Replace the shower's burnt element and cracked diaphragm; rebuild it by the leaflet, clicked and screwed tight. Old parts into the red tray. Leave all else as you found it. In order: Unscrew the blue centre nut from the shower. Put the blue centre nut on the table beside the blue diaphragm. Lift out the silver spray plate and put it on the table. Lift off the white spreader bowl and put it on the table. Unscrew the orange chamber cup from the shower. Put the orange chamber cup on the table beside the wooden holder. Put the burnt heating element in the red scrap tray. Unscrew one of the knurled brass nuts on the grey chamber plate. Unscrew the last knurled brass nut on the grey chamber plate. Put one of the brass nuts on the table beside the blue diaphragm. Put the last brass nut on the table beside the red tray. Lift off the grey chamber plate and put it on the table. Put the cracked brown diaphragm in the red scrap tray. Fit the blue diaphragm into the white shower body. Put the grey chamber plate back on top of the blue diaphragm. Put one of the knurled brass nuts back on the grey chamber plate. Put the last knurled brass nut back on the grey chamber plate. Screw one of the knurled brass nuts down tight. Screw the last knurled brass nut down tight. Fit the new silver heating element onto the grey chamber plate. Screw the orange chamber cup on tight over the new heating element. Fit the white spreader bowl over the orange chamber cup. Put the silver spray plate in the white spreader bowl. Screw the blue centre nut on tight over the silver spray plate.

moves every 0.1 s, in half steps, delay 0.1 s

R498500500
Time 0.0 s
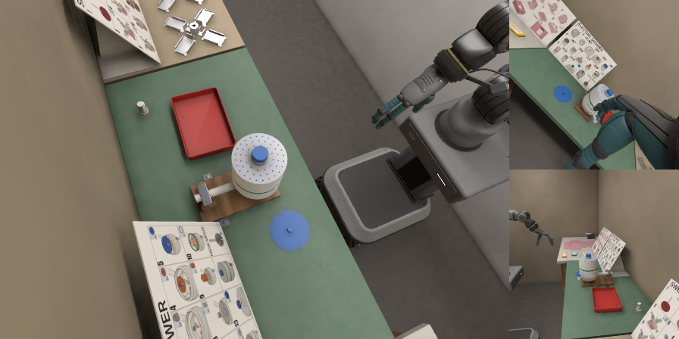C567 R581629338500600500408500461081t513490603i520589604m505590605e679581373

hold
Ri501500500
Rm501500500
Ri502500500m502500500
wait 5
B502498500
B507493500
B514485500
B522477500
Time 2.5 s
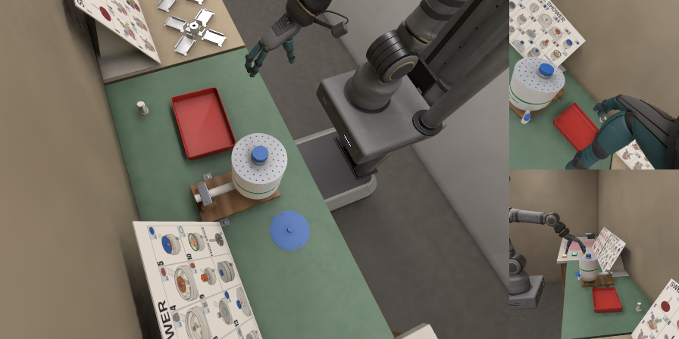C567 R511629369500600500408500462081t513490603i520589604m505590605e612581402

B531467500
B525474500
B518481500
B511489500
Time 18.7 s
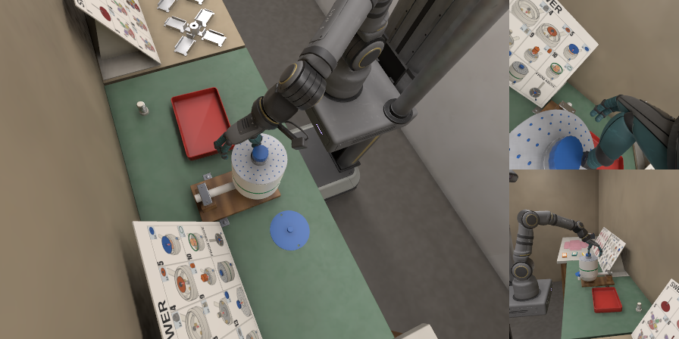C567 R497645322500600500402500480054t503507603i520574605m505574605e564580394

R510500469t513500501
R522502473t514497502
R531502480t515492502
R535504495t512487501
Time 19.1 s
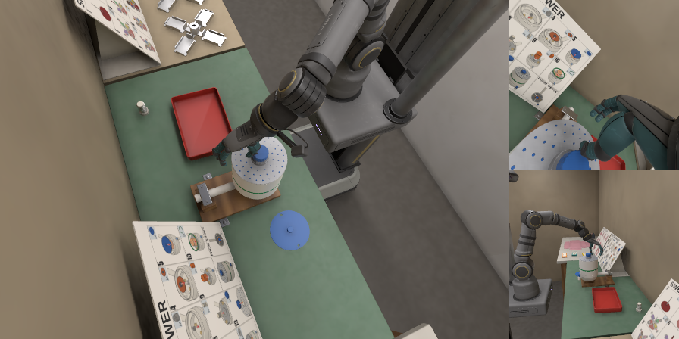C567 R498645317501600500402501479043t512519603i520574605m505574605e561581392

R533504509t506483501
R523502521t499484500
R513500526t498489499
R500500528t493494499
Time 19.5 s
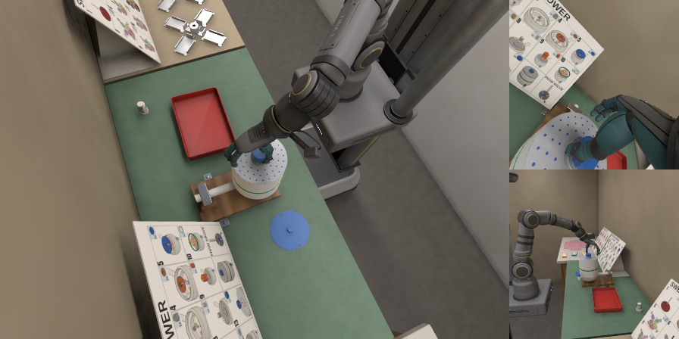C567 R503645318500600500402500480059t523502604i520574605m505574605e564581393

R490498527t495498500
R481498522t492501500
R474498515t491505501
R469500506t491508500
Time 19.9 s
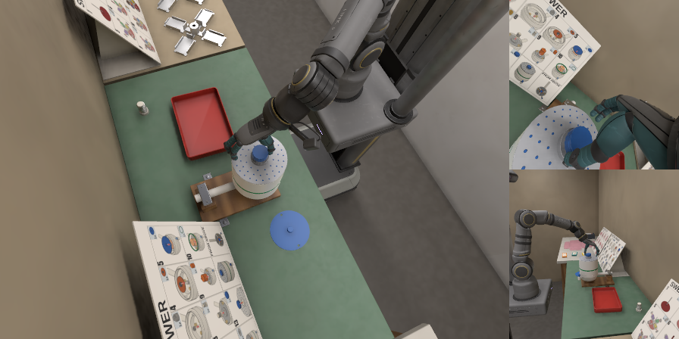C567 R502645322500600500402500480066t519495603i520574605m505574605e567580395

R467500493t494511500
R474500480t501511500
R486500472t505508501
R498500469t508505501
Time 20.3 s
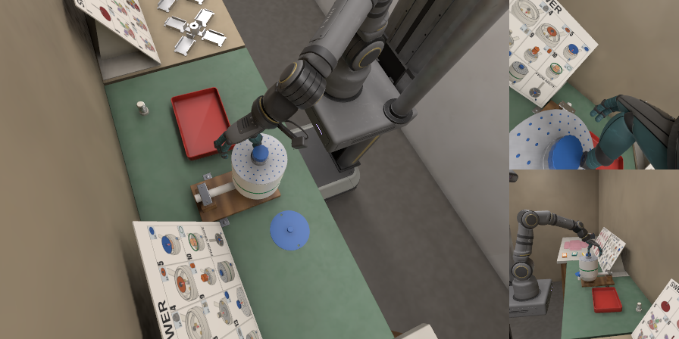C567 R498645322501600500402501480057t504505603i520574605m505574605e564580394

R510500469t510501501
R519500476t510495501
R528500486t509491501
R531502496t505487501
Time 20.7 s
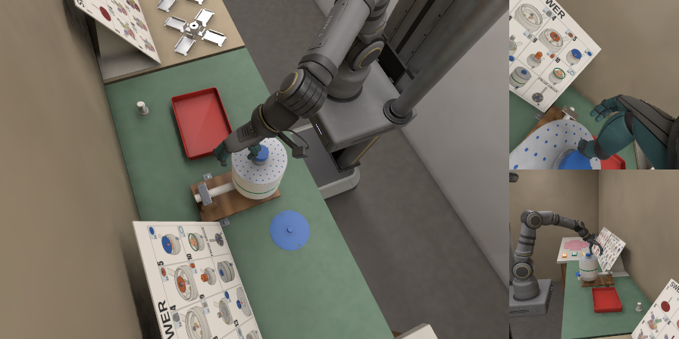C567 R498645317500600500402500480044t514517604i520574605m505574605e561581392

R529502508t501486500
R521502521t496487500
R512500528t493491500
R500500528t492496500
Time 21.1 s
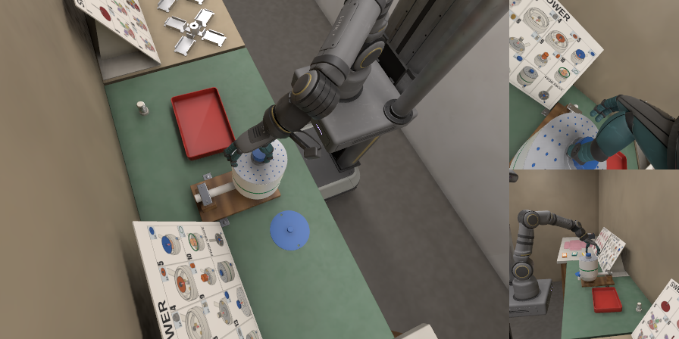C567 R503645318500600500402500480060t521502604i520574605m505574605e564581393

R490500527t492500500
R481500522t493503500
R472498514t494506500
R469500502t497507500
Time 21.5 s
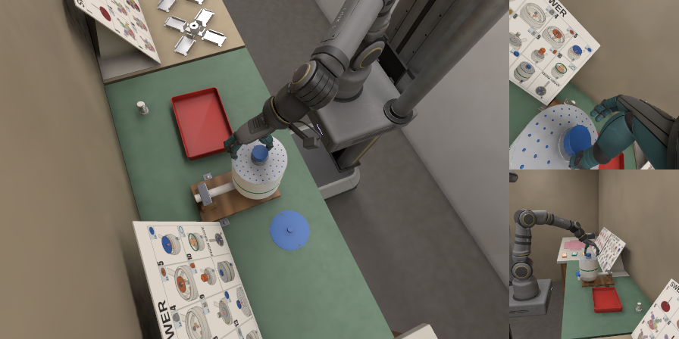C567 R503645322500600500402500480064t512498604i520574605m505574605e567580395

R469500492t501508500
R476500481t505507501
R485500474t508506501
R498500469t510503501
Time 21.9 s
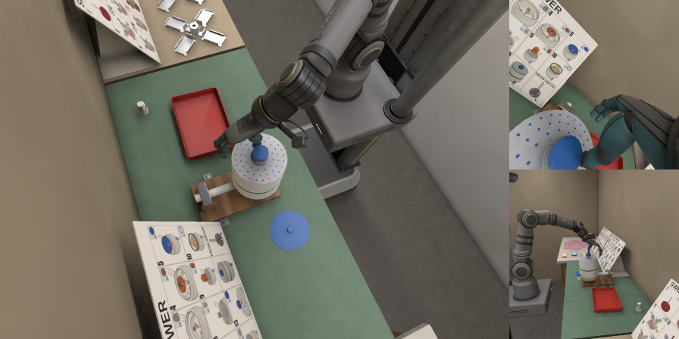C567 R497645322501600500402501480055t504506603i520574605m505574605e564580394

R510500469t511499501
R522500475t511494501
R530500484t508490501
R531502498t504487500
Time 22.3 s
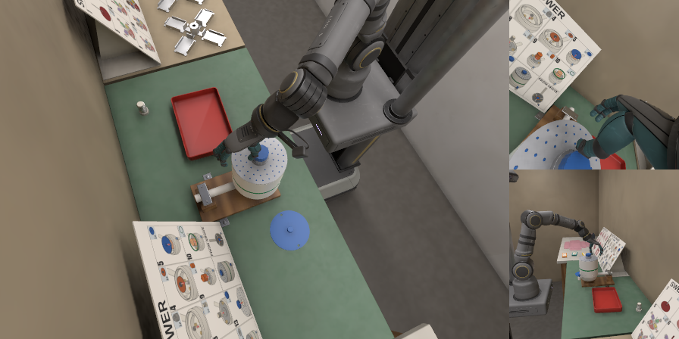C567 R498645317501600500402501480046t517516604i520574605m505574605e561581392

R529502510t499487500
R527502522t495489499
R528500530t494493500
R527498526t492497500
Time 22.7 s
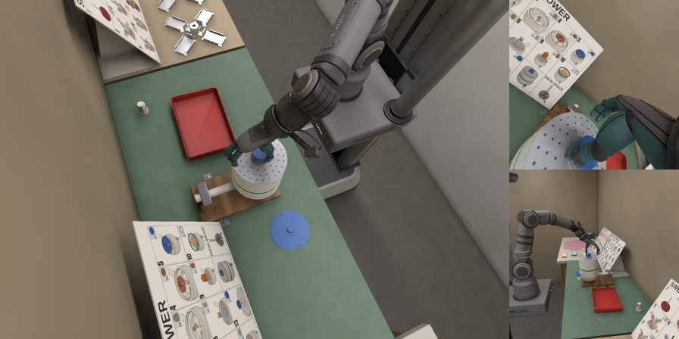C567 R504645318500600500402500480061t519501604i520574605m505574605e565580393

R528498518t494502500
R521500509t497505500
R512500504t499505500
hold
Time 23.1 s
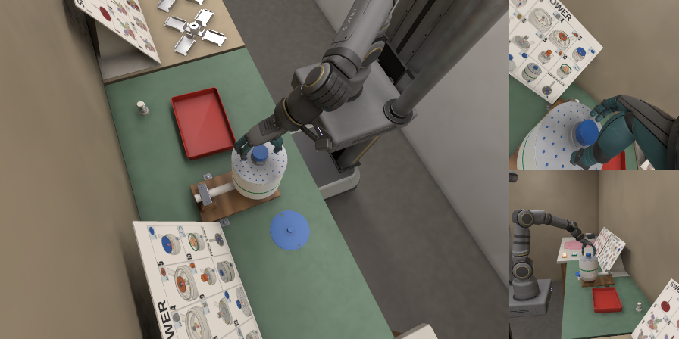C567 R508645322500600500402500480059t513502604i520574605m505574605e570579396

hold
hold
Rt500505500i500496500m500496500
Rt500506500i500495500m500495500
Rt500506500i500495500m500495500
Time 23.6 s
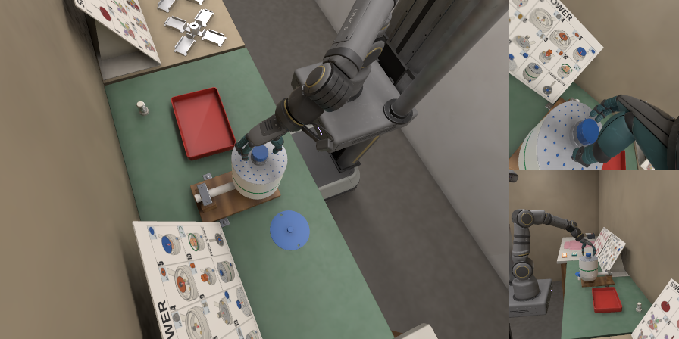C567 R509645321500600500402500480053t513506604i520572605m505572605e570579396

Rt500505500i500495500m500495500
Rt500505500i500495500m500495500
Ri500495500m500495500
Rt500504500i500495500m500495500
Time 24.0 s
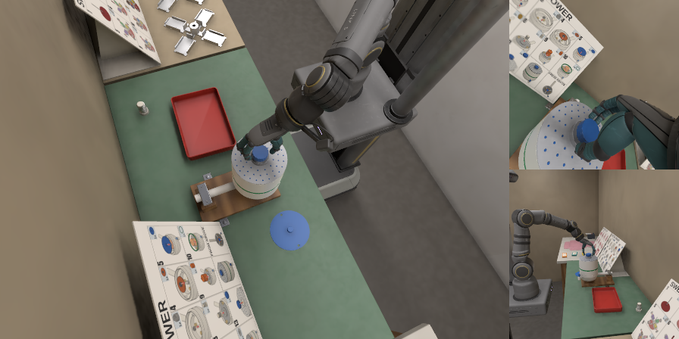C567 R509645321500600500402500480040t513513604i520566605m505566605e570579396

Rt500504500i500495500m500495500
Rt500504500i500495500m500495500
Rt500504500i500495500m500495500
Rt499500500i500499500m500499500
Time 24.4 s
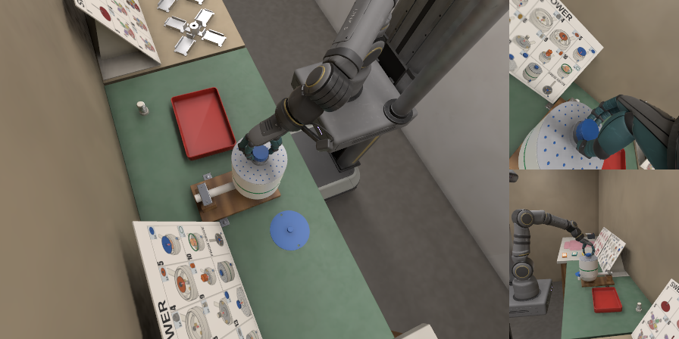C567 R509645321500600500402500480032t513516604i520561605m505561605e570579396

Rt500508499i499496499m500496499
Rt501516497i499493498m500493497
Rt502520495i499490497m500490496
R500500502500498500500
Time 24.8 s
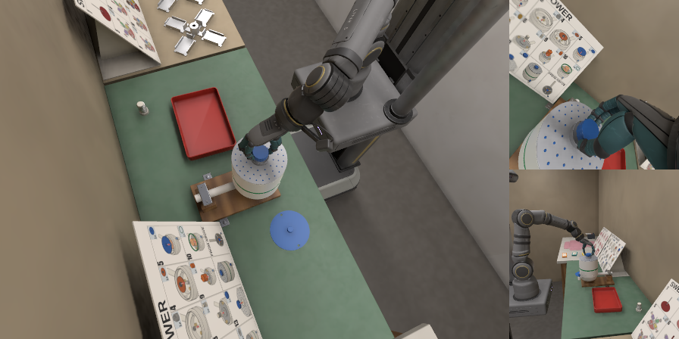C567 R509645321500600500402500480028t513518604i520559605m505559605e570579396

R500498502500488500500t502520495i499489498m500489497
R498498502500476500500
R498498500500464500500
R498498500498460500500
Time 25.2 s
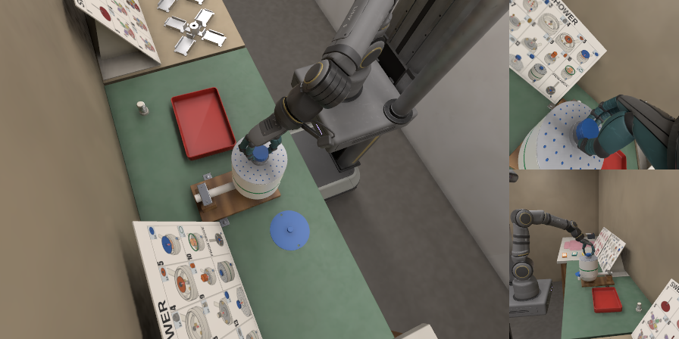C567 R509645321500600500404500471027t513519604i521559606m505559605e571579397

R500494502498472500500
R500490502
hold
hold
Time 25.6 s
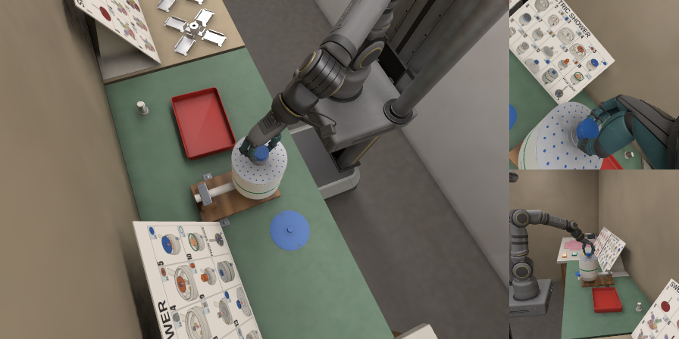C567 R509644321500600500410500456027t513519604i521559606m505559606e573579399

hold
R498482500
R498466498500498500500
R500454484
R503458466
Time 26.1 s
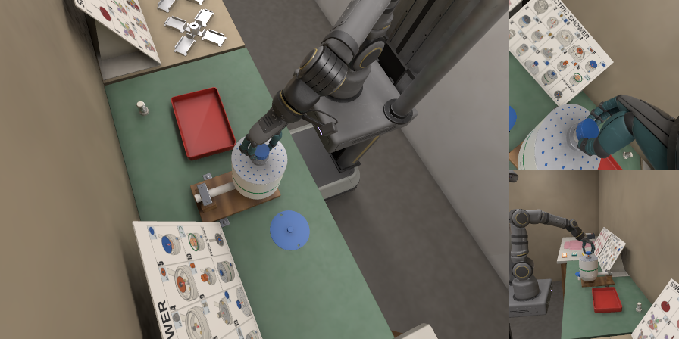C567 R509641321500600500410500456027t513519604i521559606m505559606e574579399

R507482430500496500500
R511512403500496500500
R514542383500494500500e412524432
R515562377500494500500
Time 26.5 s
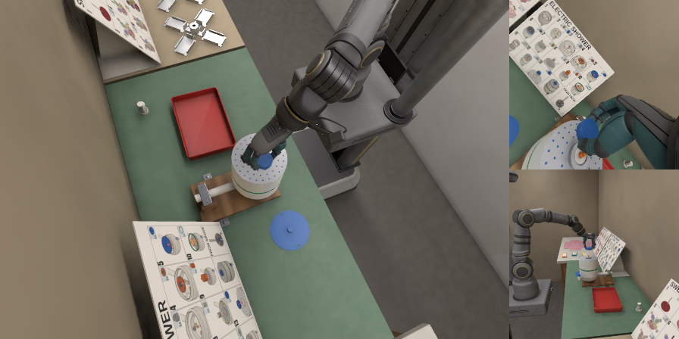C567 R510637311500600500411500454027t513519604i521559606m505559606e567580394

R514576379498494500500
R516586383498494500500
R515596391498494500500
R514602399498494502500
